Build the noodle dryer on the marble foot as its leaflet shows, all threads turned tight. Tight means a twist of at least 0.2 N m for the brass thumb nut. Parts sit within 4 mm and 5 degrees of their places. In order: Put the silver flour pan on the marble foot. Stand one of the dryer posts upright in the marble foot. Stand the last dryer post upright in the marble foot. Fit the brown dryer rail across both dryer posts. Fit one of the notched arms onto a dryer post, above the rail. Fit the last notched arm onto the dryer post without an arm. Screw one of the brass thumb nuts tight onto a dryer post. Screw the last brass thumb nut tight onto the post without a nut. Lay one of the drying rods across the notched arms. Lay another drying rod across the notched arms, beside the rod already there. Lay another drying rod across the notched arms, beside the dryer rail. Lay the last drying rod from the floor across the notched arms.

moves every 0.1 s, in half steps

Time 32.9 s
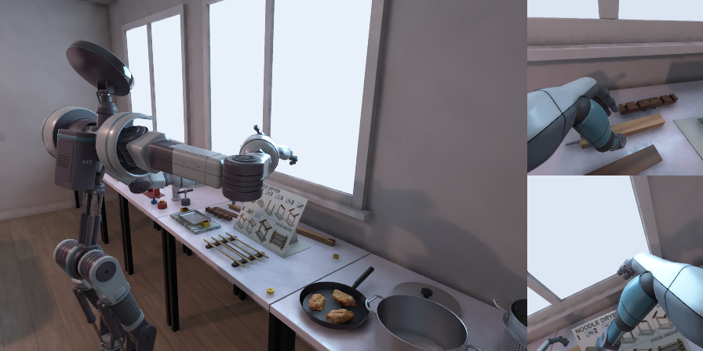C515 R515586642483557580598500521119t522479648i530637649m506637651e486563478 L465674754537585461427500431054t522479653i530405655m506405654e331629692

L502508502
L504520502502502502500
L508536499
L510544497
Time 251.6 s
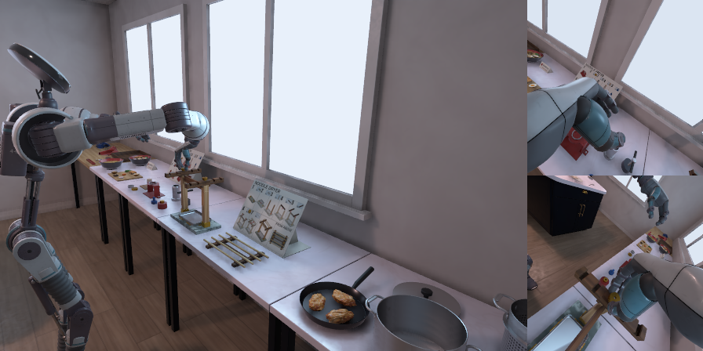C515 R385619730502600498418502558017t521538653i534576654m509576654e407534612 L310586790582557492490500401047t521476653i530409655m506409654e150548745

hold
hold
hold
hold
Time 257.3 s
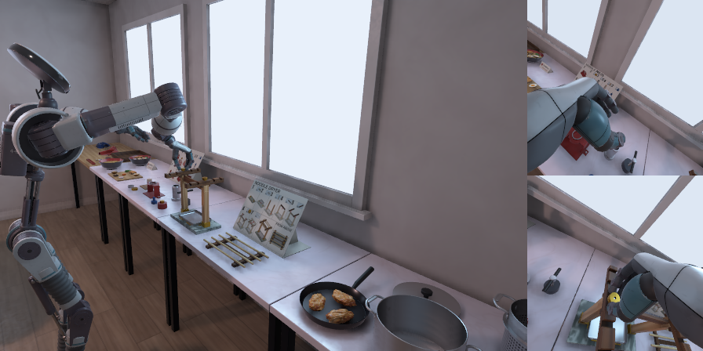C515 R384619730501600500588499547018t522537653i534575655m509576654e399517619 L310586790582557492490500400047t521476653i530409655m506409654e150548745

R500500500500534500500
R498500502500562500500i499493498m500494498
R496500504500590500500t502513497i499493498e458508583
R496500504500606500500t502515496i499492498m499493497
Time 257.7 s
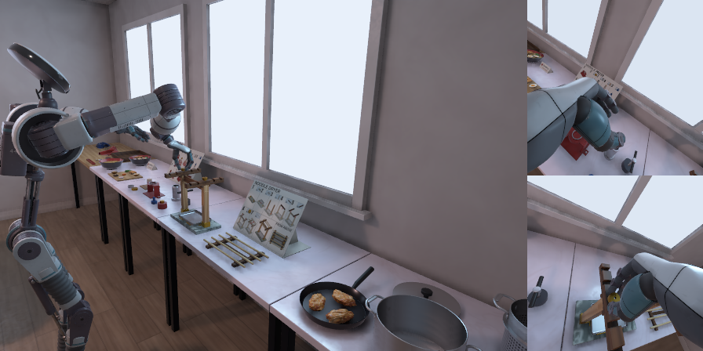C515 R384619730501600500600499509017t521538653i534575655m509576654e395518628 L310586790582557492490500400047t521476653i530409655m506409654e150548745

R496500504498612500500t503516495i498491497m499492496
R498500504498612500500
R500500502498612500500m500492497
R500498502498612498500e466548562
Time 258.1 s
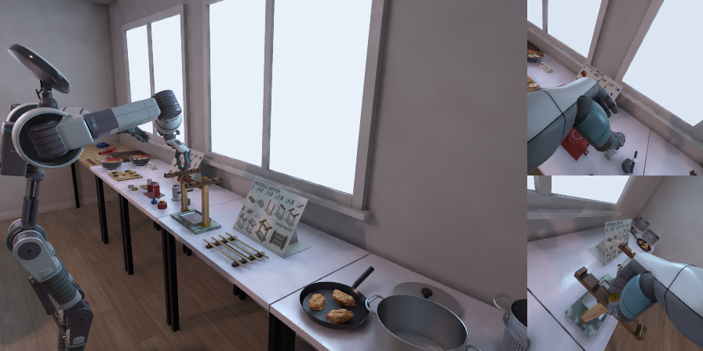C515 R384619731500600501577500436017t521538653i534575655m509575654e387526644 L310586791582557492490500400047t521476653i530409655m506409654e150548745

R500498502498612500500
R500498502498612500500
R502498502500612500500
R502498502500612500500e497544510
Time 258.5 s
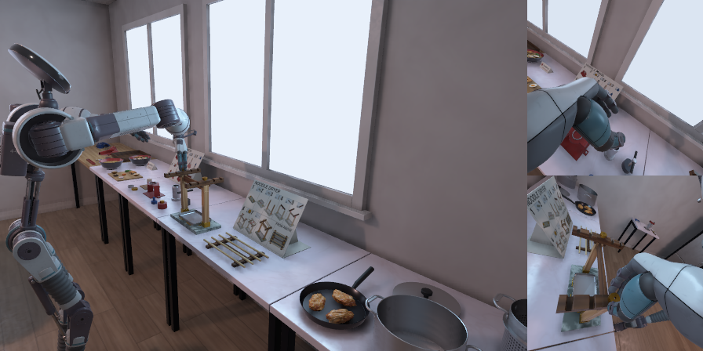C515 R384619731502600500509500400017t521538653i534575655m509576654e384536652 L310586791582557492490500400047t521476653i530409655m506409654e150548745

R504498500500612502500
R504498500500602502500
R504500498500582502500
R502498500500554502500
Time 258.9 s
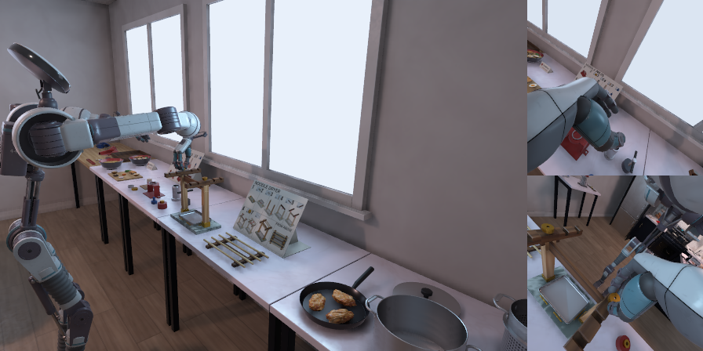C515 R384619731502600499443500418017t521538653i534575655m509576654e386543649 L310586790582557492490500400047t521476653i530409655m506409654e150548745

R502498500500526502500
hold
R498498500
hold
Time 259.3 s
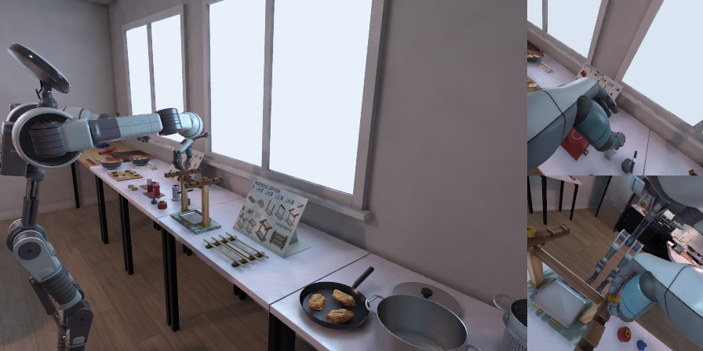C515 R384619731501600499434500425017t521538653i534575655m509576654e388544648 L310586791582557492490500400047t521476653i530409655m506409654e150548745

hold
hold
R500496500
hold
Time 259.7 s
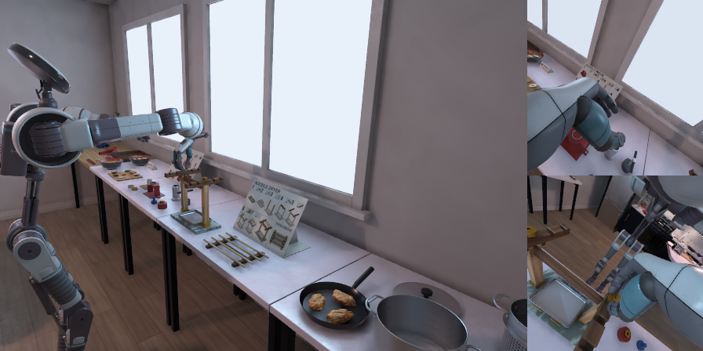C515 R384619731501600499434500425017t521538653i534575655m509576654e388544648 L310586790582557492490500400047t521476653i530409655m506409654e150548745

hold
hold
R500496500502524500500t504520494i498490497m499491496
R500496500502550500500t505525492i498488496m499489495e525496469
R504498498502574500500m499488495
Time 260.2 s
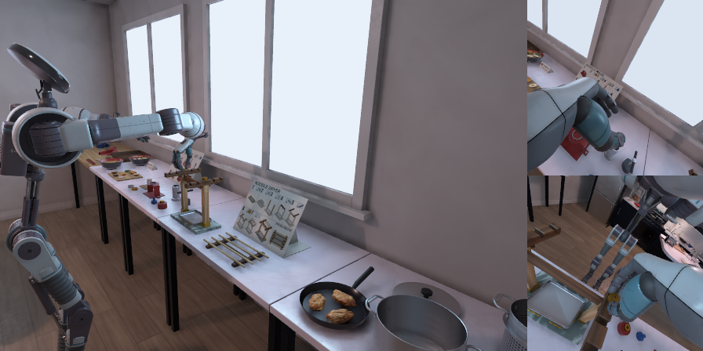C515 R384619731501600500423501436016t521538653i534575655m509576654e390543645 L310586791582557492490500400047t521476653i530409655m506409654e150548745

R504498496500590500500t505526491i498486495m499487494
R504496496502600502500
R502496496502602502500
R502496496502602502500e553470394
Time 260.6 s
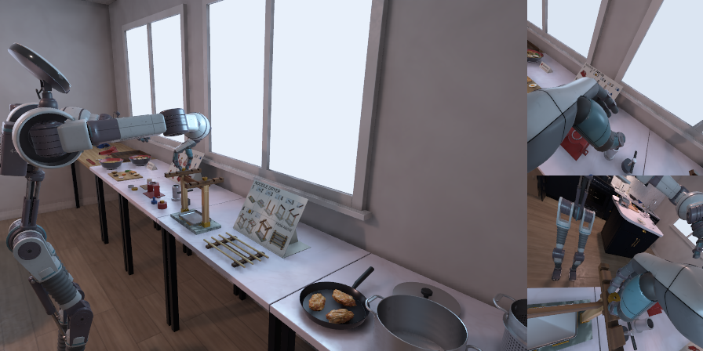C515 R384619731502600499400502496015t519539652i535574654m508575654e400542629 L310586790582557492490500401047t521476653i530409655m506409654e150548745

R502496498502598502500
R500496498504578502500
R500496498504554502500t511525492m500487495
R500496500504528502500
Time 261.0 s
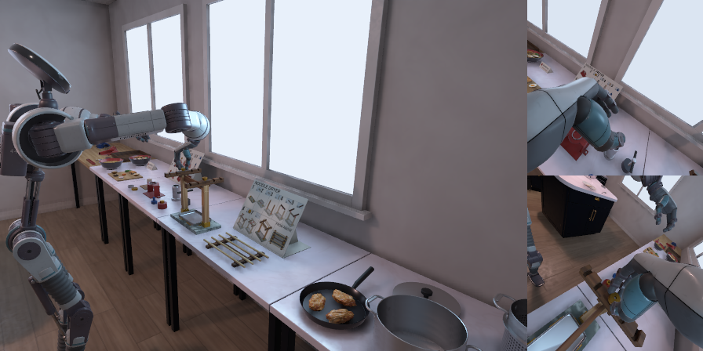C515 R384619730501600499412502548014t515540652i535573654m508575654e406535614 L310586790582557492490500401047t521476653i530409655m506409654e150548745

R500496502502512502500
Rt514525492
hold
hold
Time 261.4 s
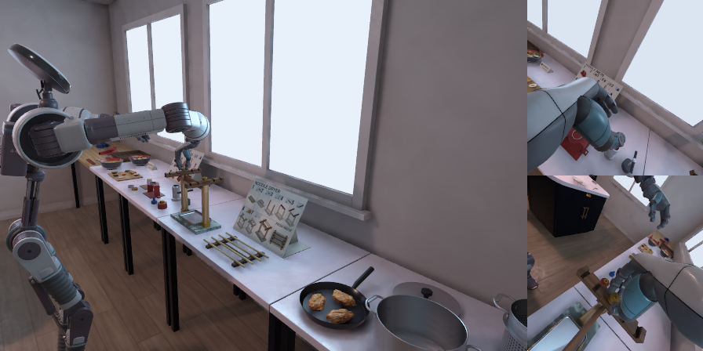C515 R384619730500600500414501552014t516540652i535573654m508576655e407535613 L310586791582557492490500400047t521476653i530409655m506409654e150548745

Rt511519495i497491497m500490496
R500494500500502498500t504507499i499497499m500496499
Rt499500500i500501500m500501500
R498494500t500500499
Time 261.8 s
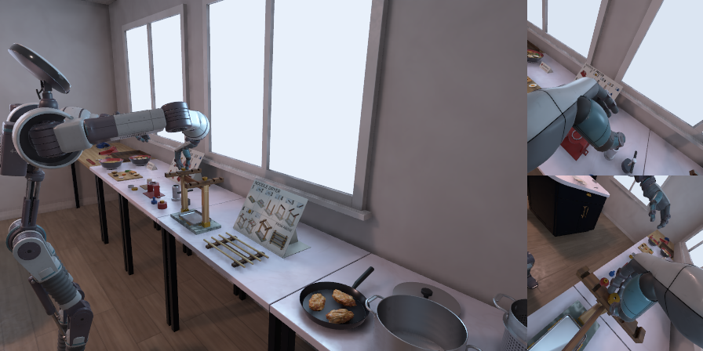C515 R384618730501600499415501552018t515538653i535574655m508577655e407535613 L310586790582557492490500400047t521476653i530409655m506409654e150548745

Rt500500499m500501499
R500494498t501500500i500501500
R500488500t501497500i500503500m500503500
R500476500t503493500i500509499m500506500
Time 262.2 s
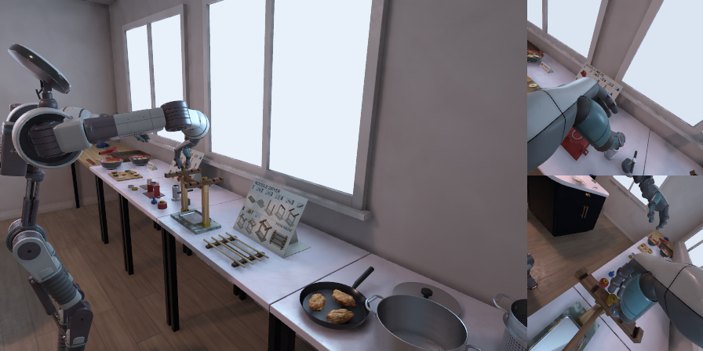C515 R384616730501600500415501552021t516536652i535577655m508579655e407534612 L310586790582557492490500400047t521476653i530409655m506409654e150548745

R500466500t504493501i499510500m500507500
R500462500t504496501i499507500
R500466500i499503501m501503500
R500476500t502500500
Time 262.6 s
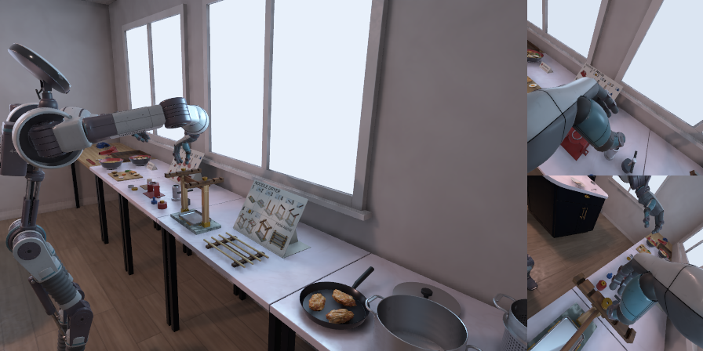C515 R384609730501600500415501552034t520531653i534585655m509585654e406530611 L310586790582557492490500400047t521476653i530409655m506409654e150548745

R500488500i499500500
Rt501500500
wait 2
Ri500501500
Rt500495501i499507502m499495497
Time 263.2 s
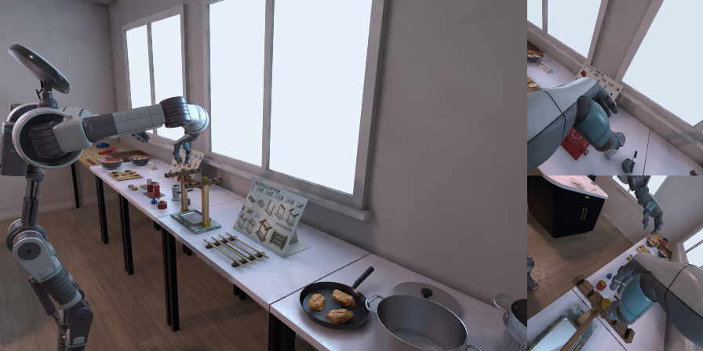C515 R384608730501600499415501552034t521531653i534585654m509586654e406529611 L310586790582557492490500400047t521476653i530409655m506409654e150548745

Rt500482503i496521503m498480483
Rt500467501i493533501m498471463
Rt501464499i491534497m500474452
Rt501473497i493523496m501490461
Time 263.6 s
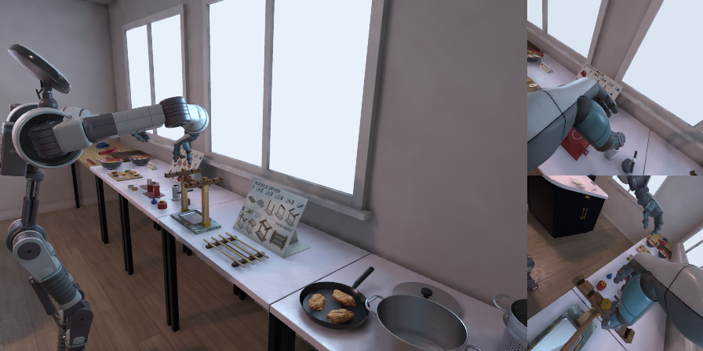C515 R384609730501600499415501552065t521502655i527617656m507557619e406529611 L310586790582557492490500400047t521476653i530409655m506409654e150548745

Rt501484497i495512497m501498475
Rt500494498i497505498
Rm500499495
R502498498t499501500i499498500
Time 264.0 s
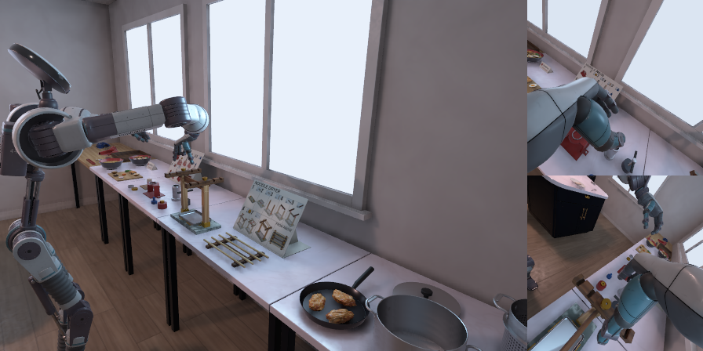C515 R384608730501600499415501552083t522487652i522627654m508555594e406529611 L310586790582557492490500400047t521476653i530409655m506409654e150548745

R503498494500504502500t500504501i500496501
R505494489500508504500t500508502i500494501
R510490477499516508500t500510501i500494499
R514484464499524510500t500512501i500493499
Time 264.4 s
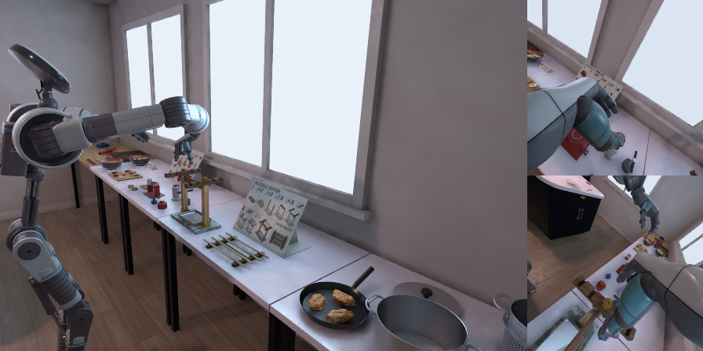C515 R385607728499600499418499557071t522494653i522617656m508554593e407529608 L310586791582557492490500400047t521476653i530409655m506409654e150548745

R521482452499532512500t500511500
R526482441500536516500t500510500i500495499
R535484428500536518500t500510500i500493500
R542490415500536518500t500510500i500490500
